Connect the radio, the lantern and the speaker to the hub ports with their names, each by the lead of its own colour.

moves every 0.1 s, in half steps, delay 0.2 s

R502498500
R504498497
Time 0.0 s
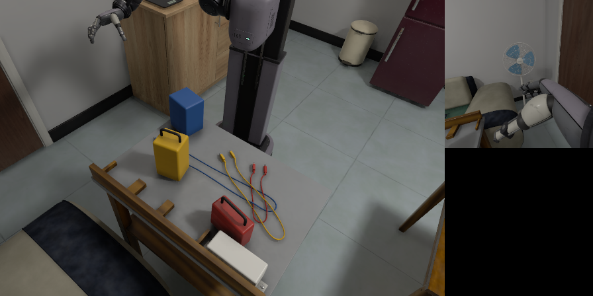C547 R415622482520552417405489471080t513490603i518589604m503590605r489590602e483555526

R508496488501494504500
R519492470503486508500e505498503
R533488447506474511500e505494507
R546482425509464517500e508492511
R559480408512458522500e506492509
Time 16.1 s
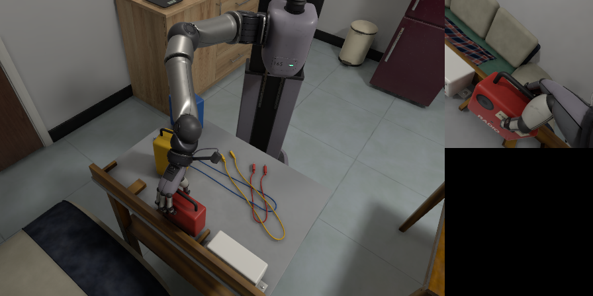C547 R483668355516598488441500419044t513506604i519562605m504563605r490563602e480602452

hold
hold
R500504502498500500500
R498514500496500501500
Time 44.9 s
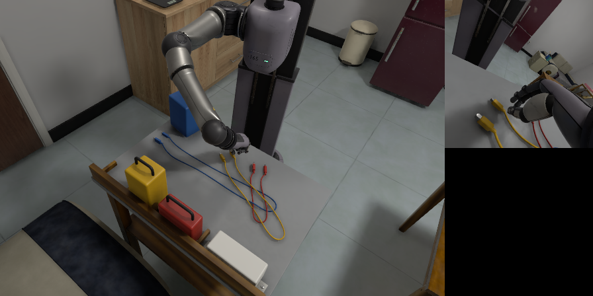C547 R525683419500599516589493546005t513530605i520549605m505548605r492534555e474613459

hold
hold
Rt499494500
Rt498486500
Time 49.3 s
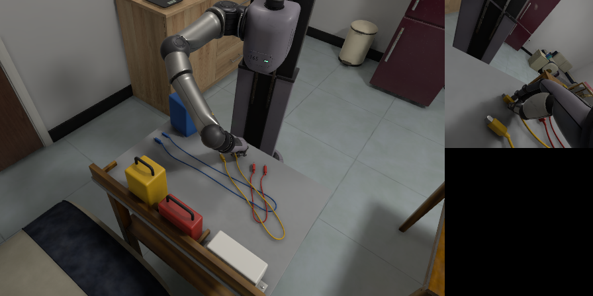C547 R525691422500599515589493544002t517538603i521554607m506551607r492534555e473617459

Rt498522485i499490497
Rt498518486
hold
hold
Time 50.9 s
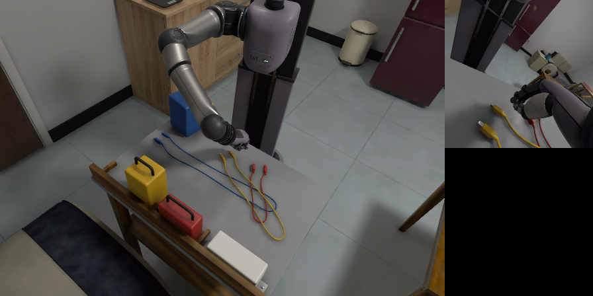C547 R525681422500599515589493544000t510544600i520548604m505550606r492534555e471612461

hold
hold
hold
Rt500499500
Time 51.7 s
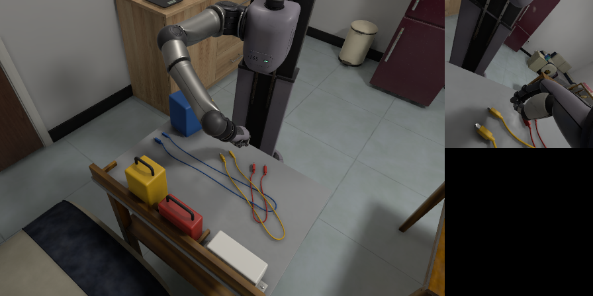C547 R525678422500599515589493544000t510544600i520548604m505550606r492534555e471610461

hold
Rt500499500
hold
hold
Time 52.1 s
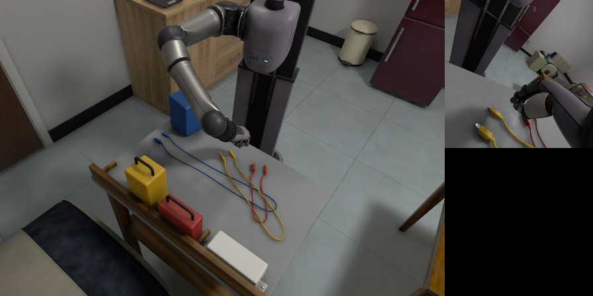C547 R525678422500599515589493544000t510544600i520548604m505550606r492534555e471610461

hold
R503506495t502483505i500504501m500502499
R507514491t502480505i500507501m500505499
R508520486
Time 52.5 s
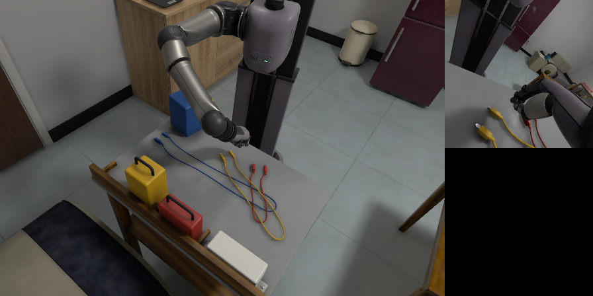C547 R525678422500599515589493544000t511543600i520548604m505550606r492534555e471610461

R509520484i500503500m500503500
hold
hold
R502500500
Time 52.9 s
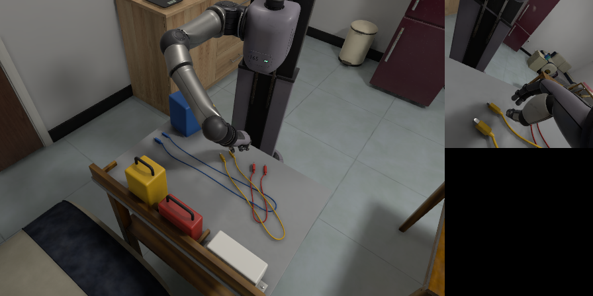C547 R526681420500599516589493544017t512525605i520554605m505555605r492534555e473612459

hold
hold
Rt500506500i500496500m500495500
hold
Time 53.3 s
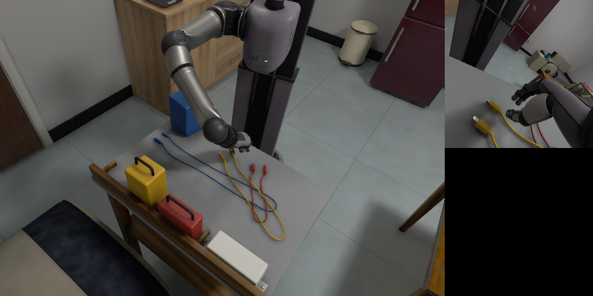C547 R526682419500599515589493544017t512524605i520554605m505555605r492534555e474613459

Ri500495500m500495500
Rt500505499i500498500m500497499
Rt501514495i499494498m499493497r500500498
Rt500499500i500499500m500499500r500500501
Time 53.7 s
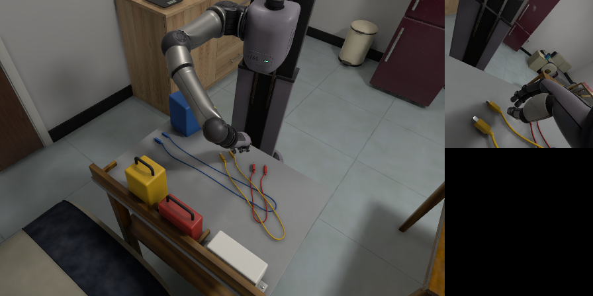C547 R526682419500599515589493544007t513530605i520550605m505549605r492534555e474613459

Rt500496501r500500501
hold
hold
Rm500501500
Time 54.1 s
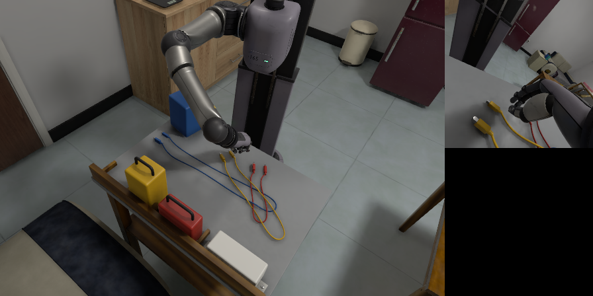C547 R526682419500599515589493544003t513532604i520548605m505547605r492534556e474613459

hold
hold
hold
hold
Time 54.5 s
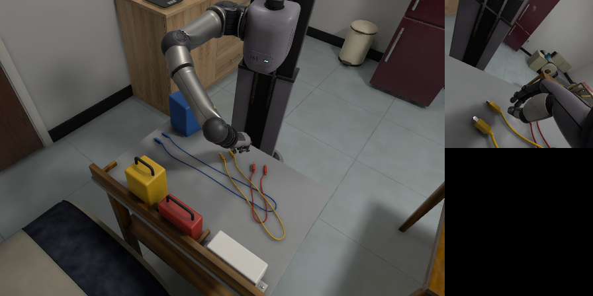C547 R526682419500599515589493544005t513531604i520548605m505548605r492534556e474613459

hold
hold
hold
hold
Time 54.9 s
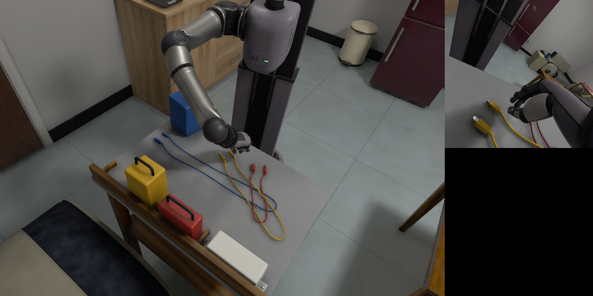C547 R526682419500599515589493544005t513531604i520548605m505548605r492534556e474613459

hold
Rt498486500
hold
Rt499489500
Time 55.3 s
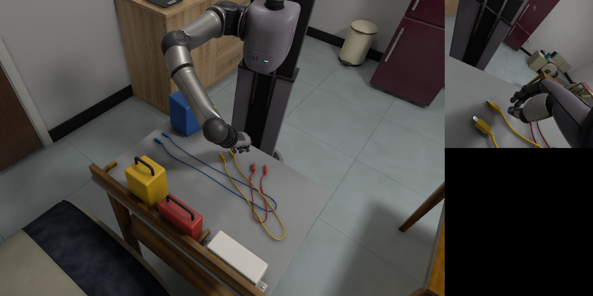C547 R526682419500599515589493544006t513530604i520548605m505548605r492534556e474613459

hold
hold
hold
hold
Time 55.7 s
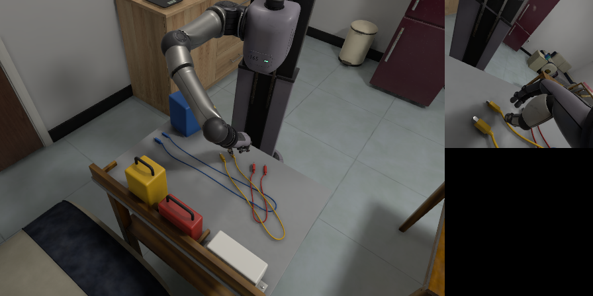C547 R526682419500599515589493544018t511517604i520548605m505548605r492534556e474613459

hold
hold
R499508508500496500500
R497516517500492500500
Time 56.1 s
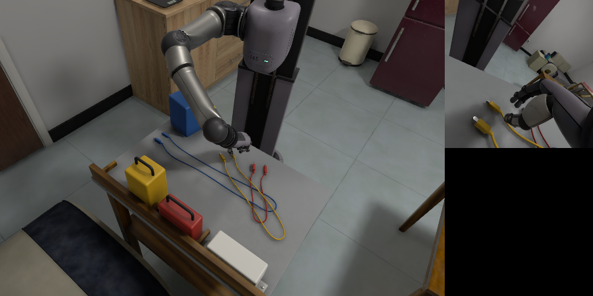C547 R526682419500599515589493544019t511517604i520548605m505548605r492534556e474613459

R496526521502488500500
R496530521500488500500
R498534514
R499534508
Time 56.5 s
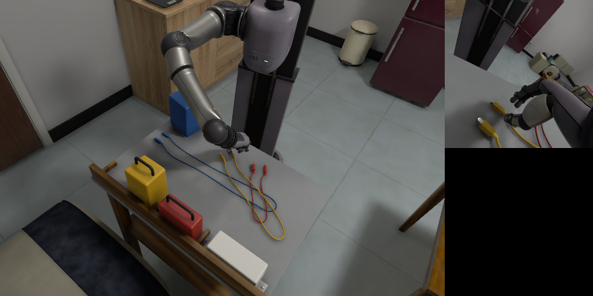C547 R525685422500599516587492548019t511517604i520548605m505548605r492534556e473614459

R498526500
R495518497
hold
hold
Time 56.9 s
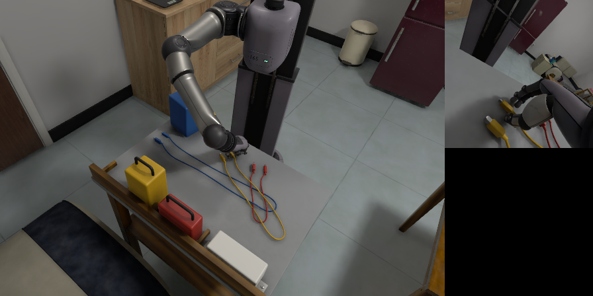C547 R525690423499599515586493550019t511517604i520548605m505548605r492534556e474617459

hold
hold
Rt502519499
Rt503521498
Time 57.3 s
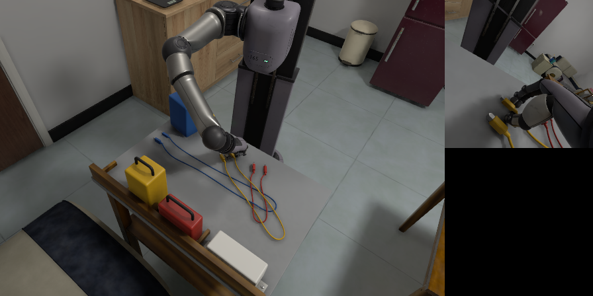C547 R524691422499599515586493550019t511517604i520548605m505548605r492534556e474617459

Rt503520497
Rt502514496
Rt503520493
Rt504524489
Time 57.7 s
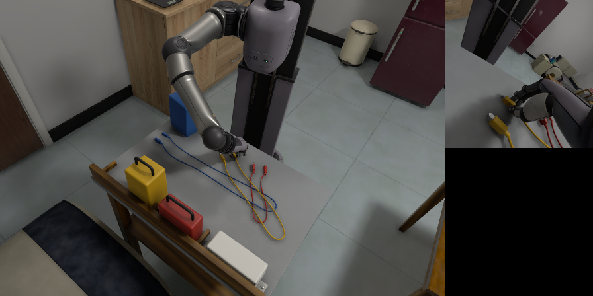C547 R524691422499599515586493550004t513533604i520551606m506550606r492534556e474617459

Rt503521491i499494499m500496499
Rt502517492i498491497m499493497
Rt502514493i498489497
hold
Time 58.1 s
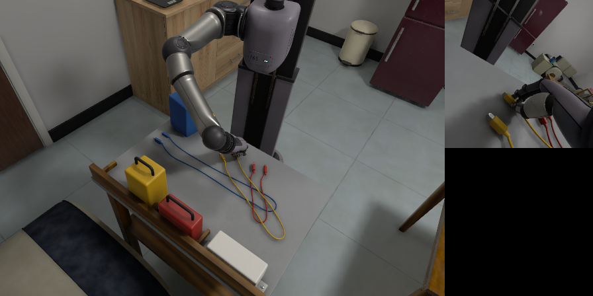C547 R524691422499599515586493550002t515541602i521556607m506554607r492534556e474617459

hold
hold
R502490502
R502480502
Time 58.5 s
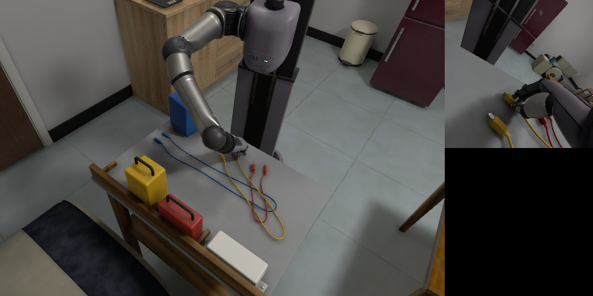C547 R524691422499599515586493550002t514540603i521556607m505554607r492534556e474617459

R502460502
R500448500
R500440500
R500444500
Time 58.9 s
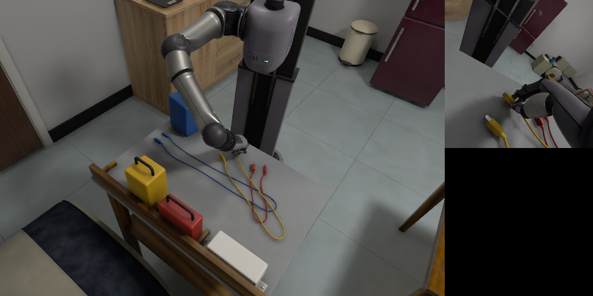C547 R524687422499599515586493550002t514540603i521556607m505554607r492534556e473616459

R502460502
hold
hold
hold
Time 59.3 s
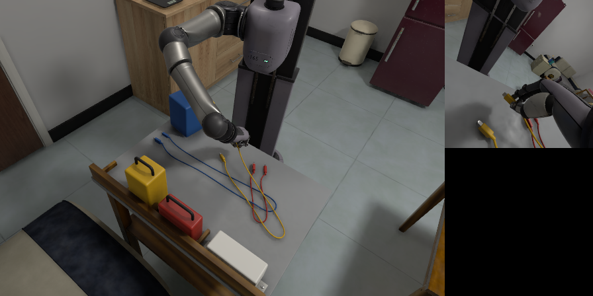C547 R524679422499599515586493550002t514540603i521556607m505554607r492534556e472611460

hold
Rt500504497
hold
hold
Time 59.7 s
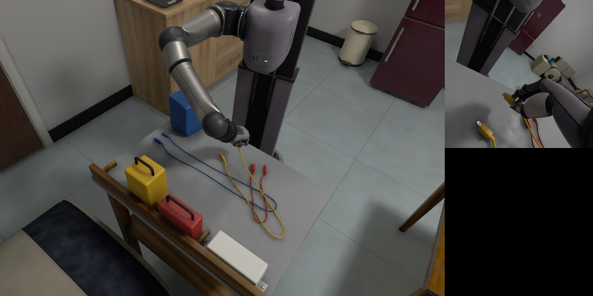C547 R524678422499599515586493550002t514540603i521556607m505554607r492534556e472610460

Rt501509495i499494498m500496498
Rm500497499
Rt501509496i499496499
hold
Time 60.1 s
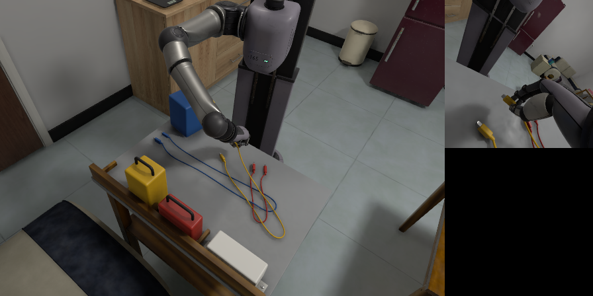C547 R524678422499599515586493550003t513536603i521552606m505551606r492534556e472610460

hold
hold
R489478494487490496500
R474456488472482489500
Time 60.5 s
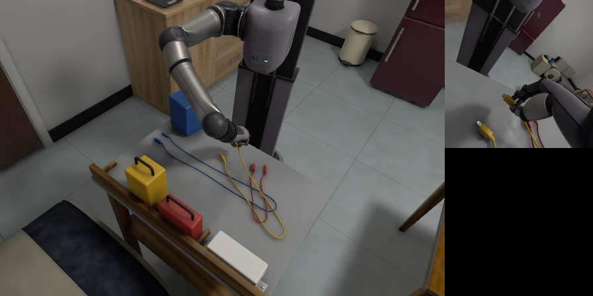C547 R524678422499599515586493550003t513537602i520553606m505552606r492534556e472610460

R458432479455470484500
R447424477444464481500
R445428473438458482500
R443440473436456485500
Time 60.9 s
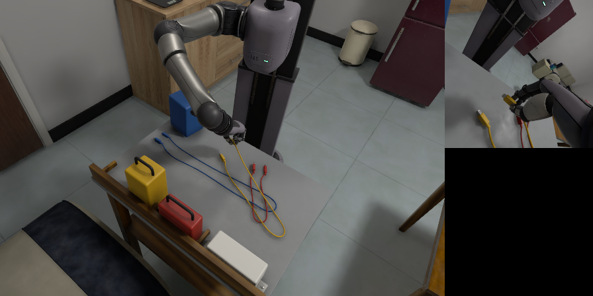C547 R520671419505600498579497561003t513537602i520553606m505552606r492534556e468607464

R443462475435454487500
R443478477435452491500
R444492479436450495500
R446498483435450499500
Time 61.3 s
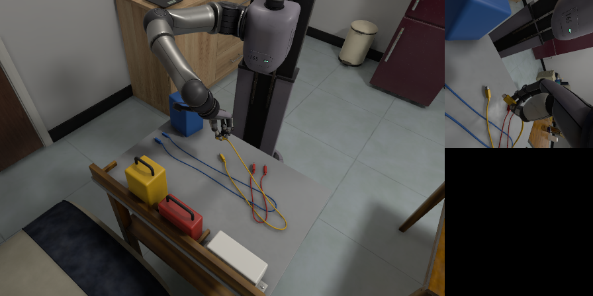C547 R510662414519592465562516577003t513537602i520553606m505552606r492534556e459603473

R449502485435450501500
R449504489436450503500
R452506490436450507500
R452510494437448511500
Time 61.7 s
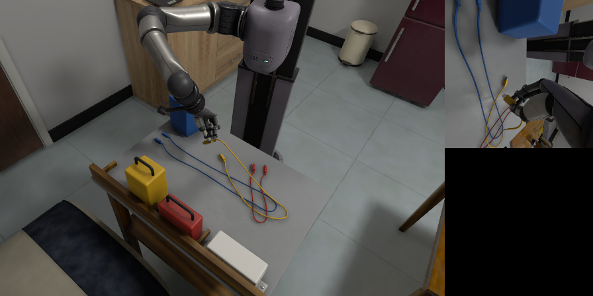C547 R501661410534573441539546580003t513537602i520553606m505552606r492534556e452605482

R455518498438448515500
R458532501440448519500
R460548505441450521500
R461564507441450524500
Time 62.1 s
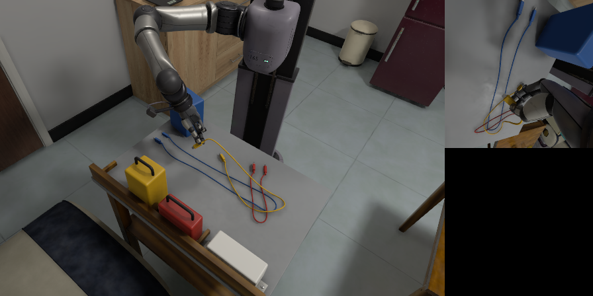C547 R493663408550552431513575565003t513537602i520553606m505552606r492534556e447609491

R460574503445454524500
R459574497453460522500
R458566481467472518500
R457554465480482512500
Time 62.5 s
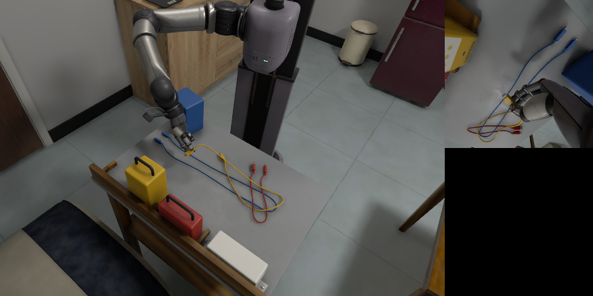C547 R487673409564536432487592537003t513537602i520553606m505552606r492534556e444615499

R462540456
R466530455496496503500
R478516469
hold
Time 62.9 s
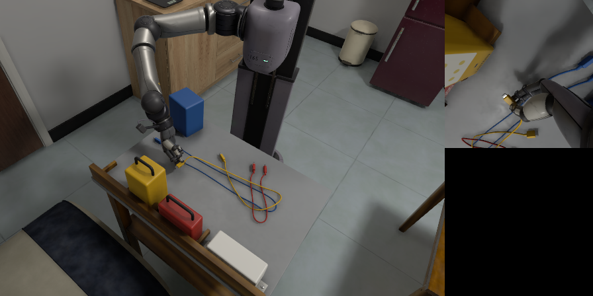C547 R480682403569532435478595524003t513537602i520553606m505552606r492534556e445620498

hold
hold
hold
R494500491500496498500
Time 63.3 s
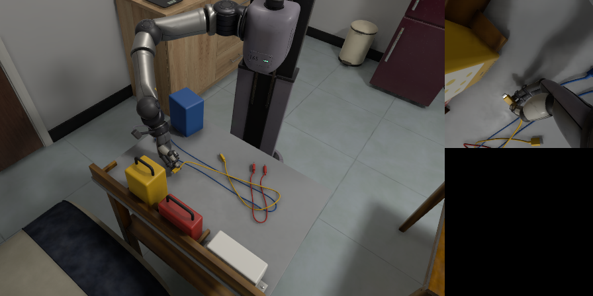C547 R477684400569532436477595523003t513537602i520553606m505552606r492534556e446622494

R484502480502492498500
R474504468501490496500
R469502465501490496500
R471502464502492498500
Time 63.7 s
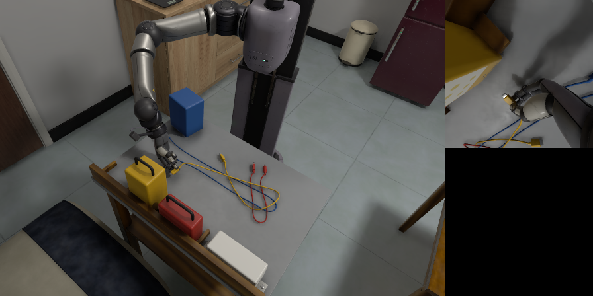C547 R476684399571532438478595523003t513537602i520553606m505552606r492534556e447623493

R474498468
R479498471500498500500
R484498476
R491498485
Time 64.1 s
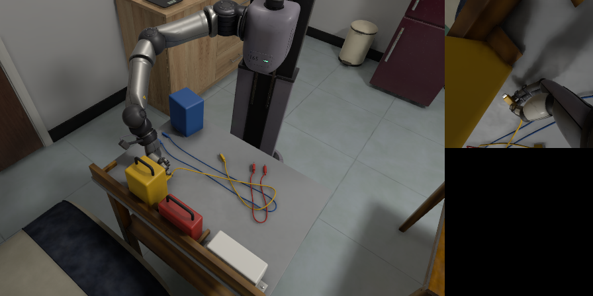C547 R471684393575531441478595523003t513537602i520553606m505552606r492534556e450625486

R497498492
R500498498
hold
hold
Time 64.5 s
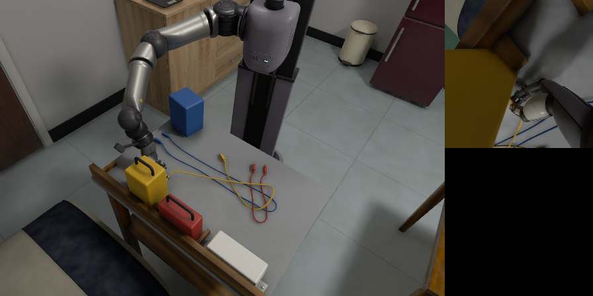C547 R469684390575531441478595523003t513537602i520553606m505552606r492534556e452626483

R500498498
R497498494500500498500
R494498491
R494498491
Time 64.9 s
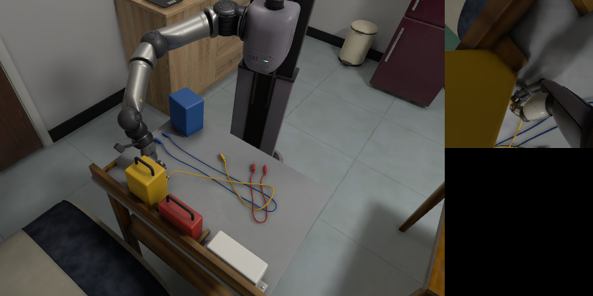C547 R469684390575531441478595523003t513537602i520553606m505552606r492534556e452626483

hold
hold
hold
R497498496495500495500
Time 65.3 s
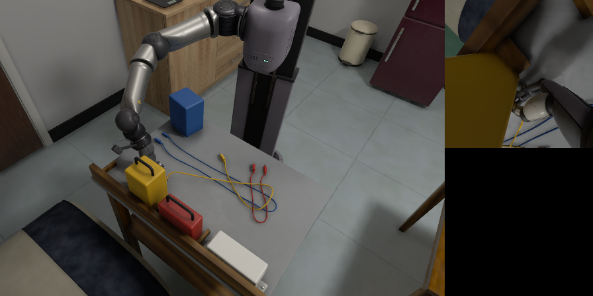C547 R468684389575530441479595523003t512537602i520553606m505552606r492534556e453627481

R497500496490500488500
R495500495490500488500
hold
R497496494501500504500
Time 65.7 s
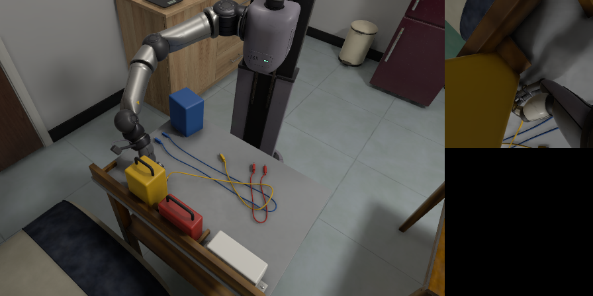C547 R468684389576525441483597520003t512537602i520553606m505552606r492534556e453628481

R499496494509502515500
R501494494514502522500
R501492494514502522500
R499494496511500514500
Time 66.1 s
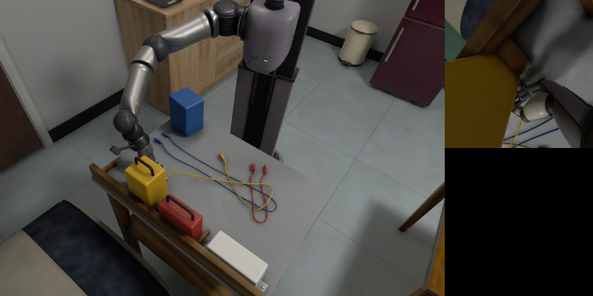C547 R468685389576528441481596521003t512537602i520553606m505553606r492534556e454628481

R497496496503500506500t502507497
R497498496495500497500t502506497
R497500496490502490500t502505497
R497498496490502490500
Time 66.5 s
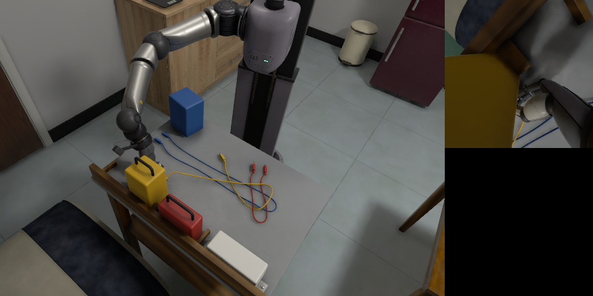C547 R468684388574537443474593526003t511537602i520553606m505553606r492534556e454625479

Rt502505497
hold
hold
R500496500
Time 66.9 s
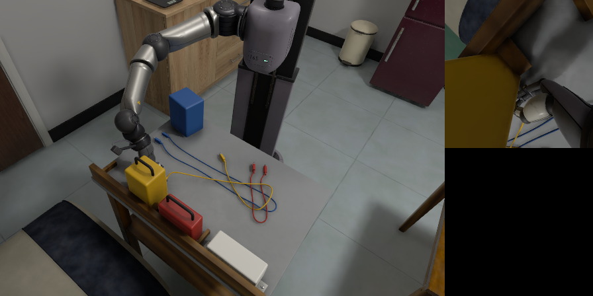C547 R468684388575530441479595523003t511536601i520552606m505552606r492534556e454627480

R505498505
R508498509500500500500
R510498510
hold
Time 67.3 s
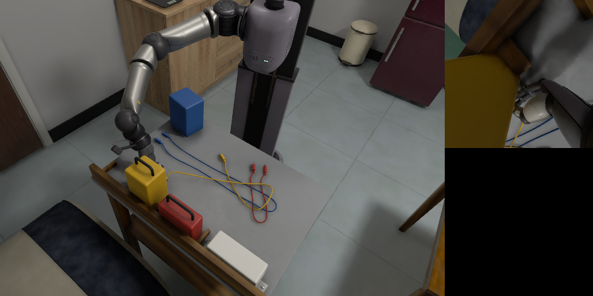C547 R468684389575530441479595522003t512536601i520552606m505552606r492534556e453627481

Rt500505497
hold
Rt500504497
hold
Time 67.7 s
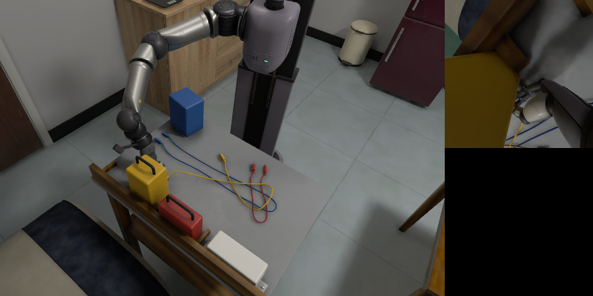C547 R469684390575530441479595522003t512536601i520552606m505552606r492534556e453626482

hold
hold
R503498504501506494500
R505500505502512489500
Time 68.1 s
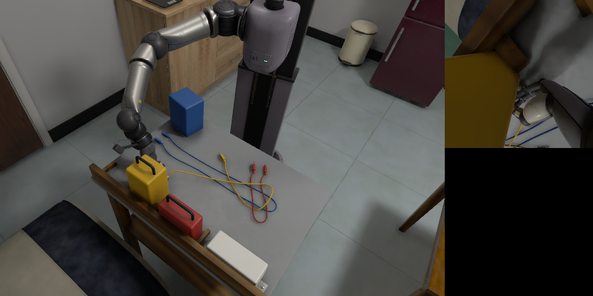C547 R469684390575530441479595522003t512536600i520552606m505551606r492534556e453626482

R505500505502512489500
hold
R502498502500504498500
hold
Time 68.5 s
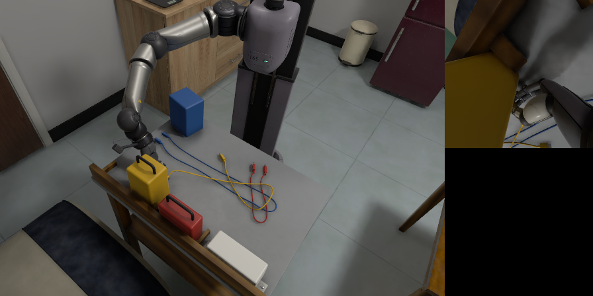C547 R469685390573527438485596524003t512535600i520551606m505551606r492534556e452627483

hold
hold
R500498500488492512500
R500500498479486522500
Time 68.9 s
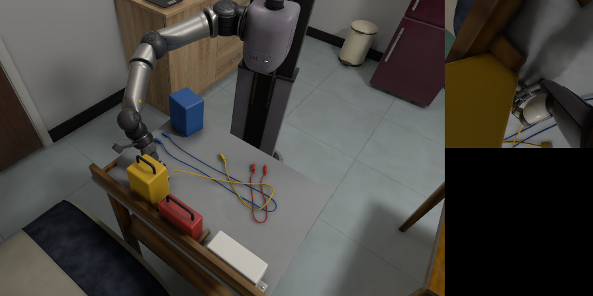C547 R469685390573527437486596524003t512535600i520551606m505551606r492534556e452627484

R500500498479486522500
R500498498
hold
hold
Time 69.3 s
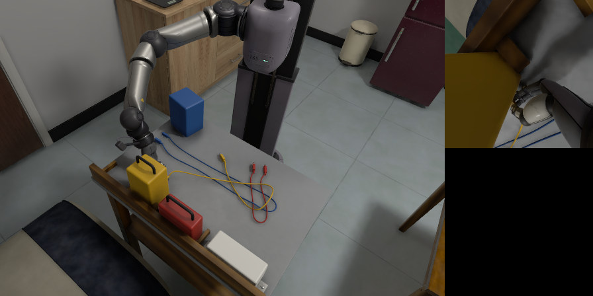C547 R469685390574528439475596514003t512535600i520552606m505551606r492534556e451627485

hold
R499494496498498500500
R499494492498498498500
R496494490
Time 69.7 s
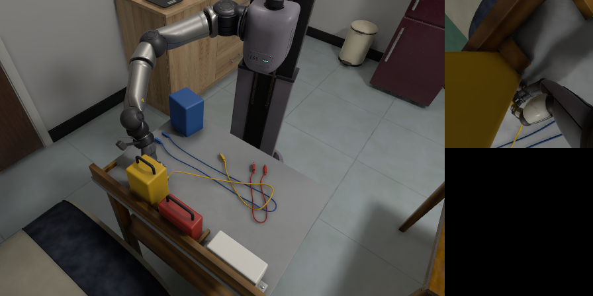C547 R468685390574528439474596513003t512535600i520552606m505551606r492534556e451627485

R496496490
R497496492
hold
hold
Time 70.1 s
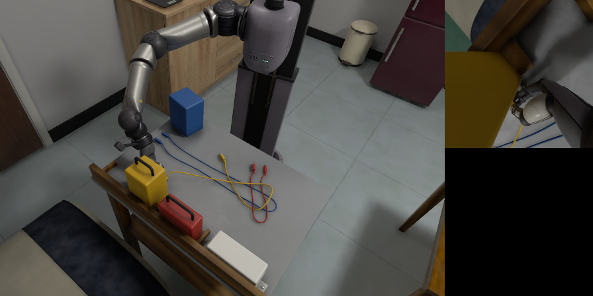C547 R468684388575527440475596512003t512536600i520552606m505551606r492534556e452627484

hold
R500498498t501504497
hold
R500498498
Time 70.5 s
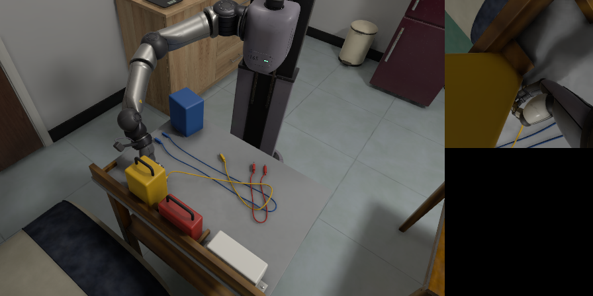C547 R468684388575527440475596512004t511535600i520552606m505551606r492534556e452627483

R499496496502502500500
R497496492504504499500t502504497
R496494490504504497500
R496496490504504497500
